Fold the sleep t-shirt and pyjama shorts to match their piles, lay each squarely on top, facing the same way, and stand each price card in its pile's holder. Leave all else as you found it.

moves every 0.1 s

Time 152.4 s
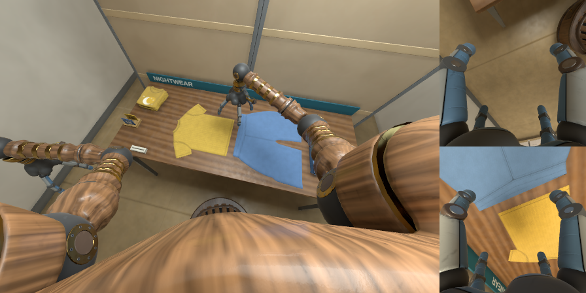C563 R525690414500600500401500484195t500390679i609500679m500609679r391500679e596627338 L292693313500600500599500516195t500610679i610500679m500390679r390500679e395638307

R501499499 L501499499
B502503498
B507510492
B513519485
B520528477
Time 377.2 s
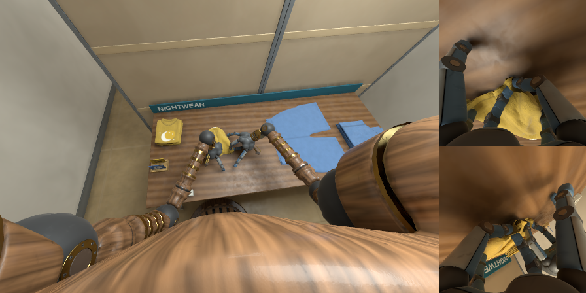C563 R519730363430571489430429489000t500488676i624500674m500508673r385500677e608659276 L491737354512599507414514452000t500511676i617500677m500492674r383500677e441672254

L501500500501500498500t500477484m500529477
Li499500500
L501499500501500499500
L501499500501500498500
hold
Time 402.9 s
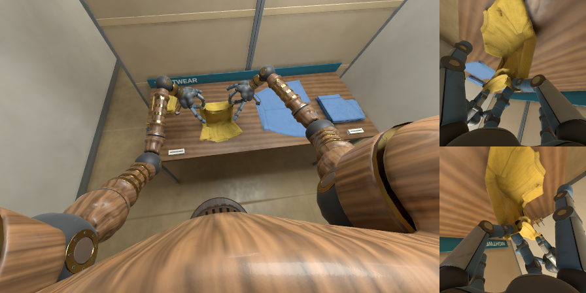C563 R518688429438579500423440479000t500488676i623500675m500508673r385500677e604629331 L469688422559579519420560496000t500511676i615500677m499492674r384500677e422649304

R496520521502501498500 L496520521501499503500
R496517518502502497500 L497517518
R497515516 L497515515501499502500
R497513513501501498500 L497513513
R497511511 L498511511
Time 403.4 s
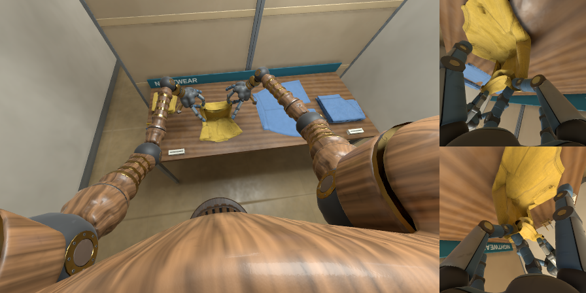C563 R517698439441581502421442480000t500488676i623500675m500508673r385500677e594626339 L467698432556580520419558496000t500511676i615500677m499492674r384500677e423643312

R497509509 L498509509500499501500
R498507507 L498507508
R499503503501500499500
L499500500501500501500
R499498498
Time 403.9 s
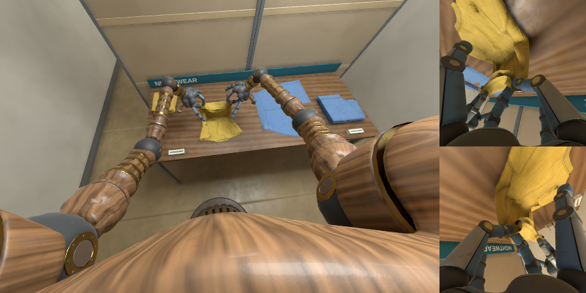C563 R517701442441581502420443479000t500488676i623500675m500508673r385500677e590624342 L467701435555581520418557496000t500511676i615500677m499492674r384500677e424639316

L499498498
hold
hold
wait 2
R499498498
hold
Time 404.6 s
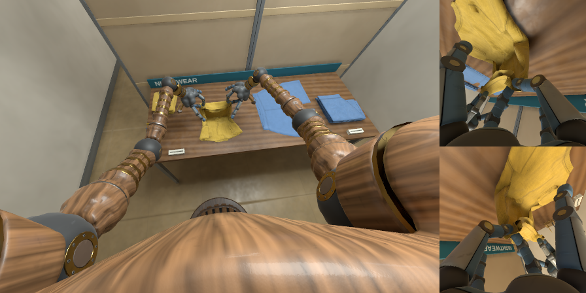C563 R516701442441581503420443479000t500488676i623500675m500508673r385500677e590625342 L467701435555581520418557496000t500511676i615500677m499492674r384500677e423639316

hold
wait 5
R499499497 L499499497 B501500500
R499499496e498496504 L499499496 B502499500
R499499495 L499499495 B503499500
R500498495 L499499495 B504499500
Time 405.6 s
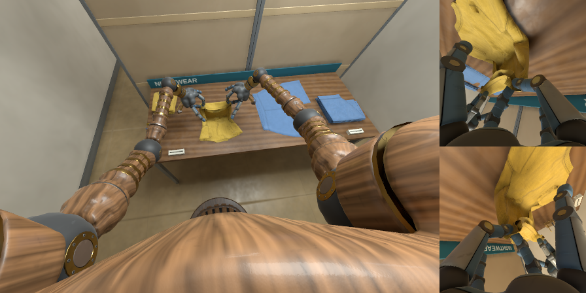C563 R516701442441581503420443480000t500488676i623500675m500508673r385500677e591624342 L467701434555581520418557496000t500511676i615500677m499492674r384500677e423640315

R499499493 L499499493 B505499500
R498499493 L498499492 B506498500
R498499492 L498499492 B506498500
R498498491 L499499492 B507498500
R499499490 L499500490 B508498499
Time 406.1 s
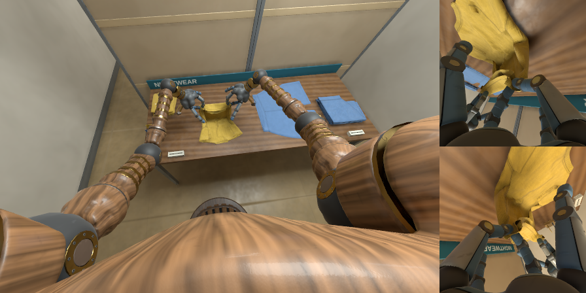C563 R516701438442581503420443480000t500488676i623500675m500508673r385500677e593626339 L466701431555581520418557496000t500511676i615500677m499492674r384500677e423643311

R498499489 L498499489 B509497499
R498499488 L497499489 B509497500
R498499488 L497499488 B510497500
R497499487 L498499487 B511497500
R497499487 L498499487 B512497500
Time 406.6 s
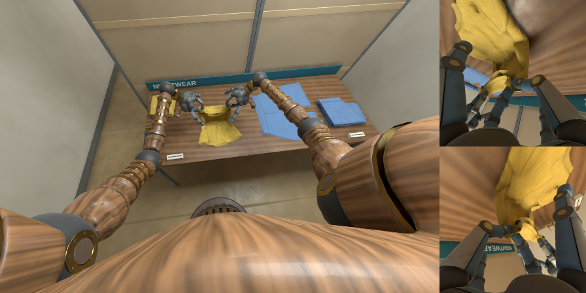C563 R515701433442581503420443479000t500488676i623500675m500508673r385500677e597630334 L465700425555581520418557496000t500511676i615500677m499492674r384500677e422648306

R497499486 L497500486 B512497500
R497498486 L497499485 B512496499
R498499485 L497499484 B513496500
R498499484e504502495 L498499485 B514496500
R497499484 L498500484 B514496500
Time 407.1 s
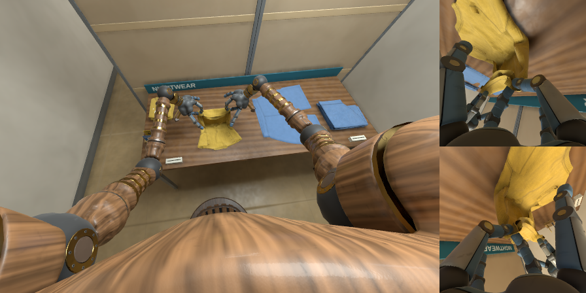C563 R514701425442581503420443480000t500488676i623500675m500508673r385500677e600634329 L464701418555581520418557496000t500511676i615500677m499492674r384500677e422653299

R497499485 L497500484 B514496499
R497500483 L497500483 B515496499
R497498482 L496498483 B516496500
R496499482499499500500 L497499482499500500500 B516495500
R496500483 L497499483 B516495500
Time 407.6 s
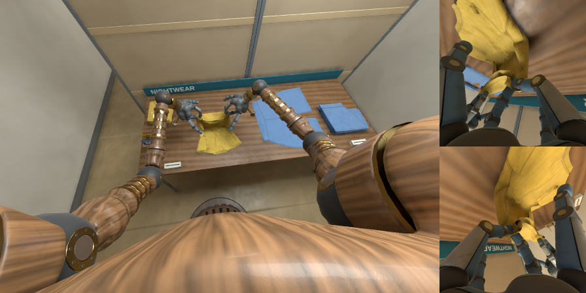C563 R512701417441581502420443479000t500488676i623500675m500508673r385500677e603638323 L463701409555581520418557496000t500511676i615500677m499492674r384500677e422658291

R498499482 L498500482 B516495500
R497499481 L497499482 B516496499
R497499482e505505491 L497499482 B516496499
R496499482e505504492 L497499482 B516495500
R497499482 L496500482 B516495500
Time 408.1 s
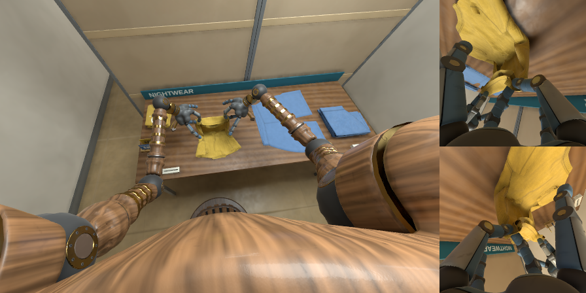C563 R511701407442581502420443479000t500488676i623500675m500508673r385500677e606642316 L462700400555581520418557495000t500511676i615500677m499492674r384500677e424663282

R497499482 L497500482 B516495500
R497499482 L497500482 B517495499
R496499482 L497499482 B516495499
R497499483 L497499483 B516496500
R498500482 L497500482 B516496500
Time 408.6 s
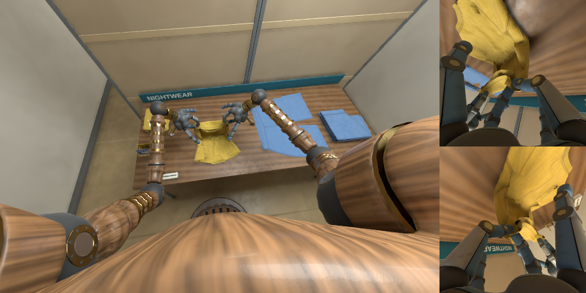C563 R510701398441581502420443479000t500488676i623500675m500508673r385500677e607646308 L460701390555581520418557495000t500511676i615500677m499492674r384500677e425666274

R497499482 L497499483 B516496500
R497499484 L497500483 B515496500
R497499484 L497500484500500500500 B514496500
R497499484 L498499484 B514495499
R497500484e502502493 L498499484 B514496499
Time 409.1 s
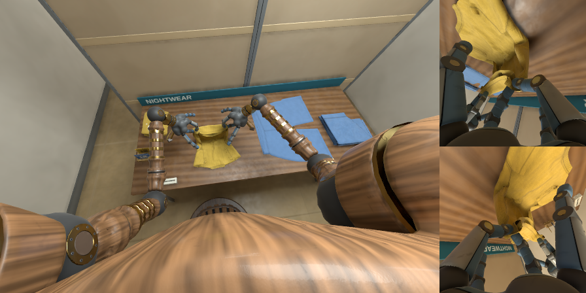C563 R508701390441581502420443479000t500488676i623500675m500508673r385500677e608649302 L459700382555581520418557495000t500511676i615500677m499492674r384500677e428669266

R498499485 L498500485 B514496500
R498499486 L497499486 B513496500
R497499486500499500500 L497500486 B512496500
R498499486 L498499487 B511497500
R498499487 L498499487 B511497499
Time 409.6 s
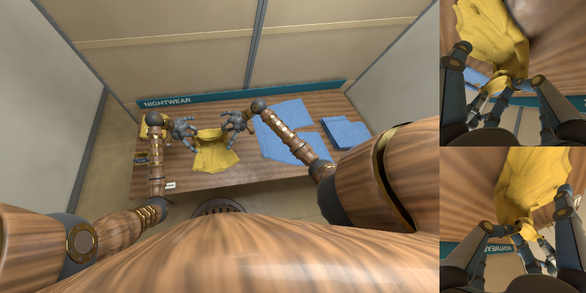C563 R507701382441581502421443479000t500488676i623500675m500508673r385500677e609651296 L458701374555581520418557495000t500511676i615500677m499492674r384500677e430671260

R498500488 L498499488 B511497499
R497499489 L498500489500499500500 B510497500
R498499490 L498500490 B509498500
R498499490 L498499490 B508498500
R498499491 L498499491 B507498500
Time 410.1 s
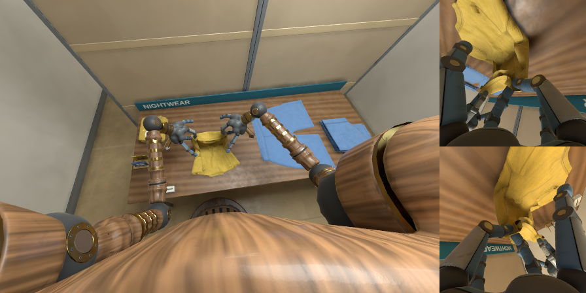C563 R506701377441581502421443479000t500488676i623500675m500508673r385500677e609653292 L457701369554581521418557494000t500511676i615500677m499492674r384500677e432672255

R499499492 L498500492 B507498500
R499499493 L499499493 B506498500
R498499494 L499499494 B505498500
R499499495 L499500495 B504499500
R499499495 L499499495 B503499500
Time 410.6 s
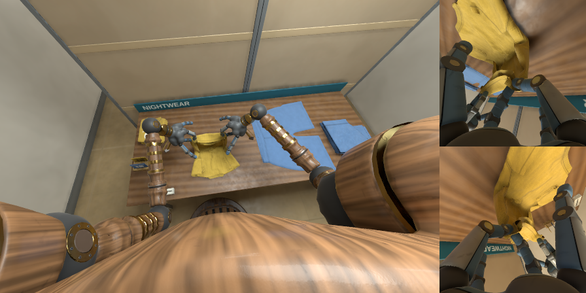C563 R506701374441581502421443479000t500488676i623500675m500508673r385500677e610654290 L456701366554581521418557494000t500511676i615500677m499492674r384500677e433672252

L499499496 B502499500
R499499497 B502500500
hold
hold
hold
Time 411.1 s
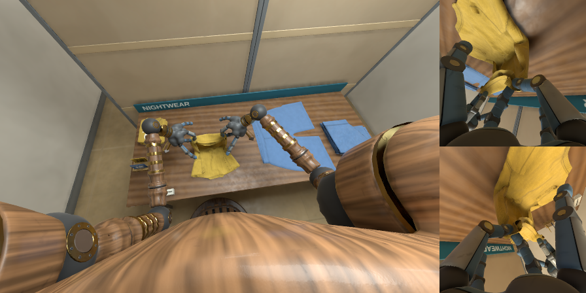C563 R506701373441581502421443479000t500488676i623500675m500508673r385500677e610654289 L456701365554581521418557494000t500511676i615500677m499492674r384500677e434672252

L500499498
hold
hold
hold
R499502502 L499503502
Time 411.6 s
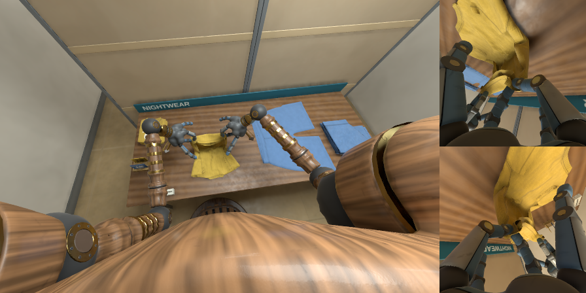C563 R506701374441581502421443479000t500488676i623500675m500508673r385500677e610654290 L456701365554581521418557494000t500511676i615500677m499492674r384500677e434672252

R498506506499500499500 L498506506499500500500
R498508509 L498508509
R498509511499500499500 L498509512499500501500
R498512514499501499500 L497512514498500501500
R497514517499501498500 L497514517498500501500
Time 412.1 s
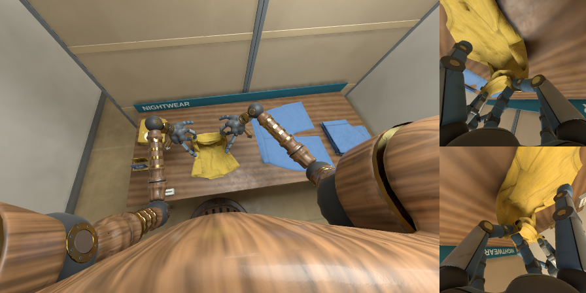C563 R505707380443582499420444481000t500488676i623500675m500508673r385500677e607653295 L455707372554582518417556493000t500511676i615500677m499492674r384500677e431671257

R497517520498500498500 L496516521498500501500
R496519524498501498500 L496519524497500501500
R495520527498501497500 L495520527497499502500
R495521529498501496500 L495520529497499503500
R495520530498501495500 L494520530496500503500
